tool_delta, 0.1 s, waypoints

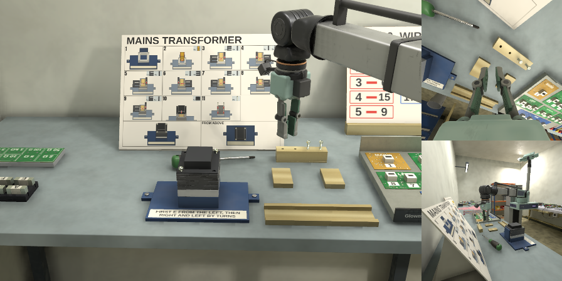R 166 406 950, 0 100 0, 84 0 54, 16. Base. Camera 505, -1 41 91, 100 2 0

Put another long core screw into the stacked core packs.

R498546516500500426500 B500500500
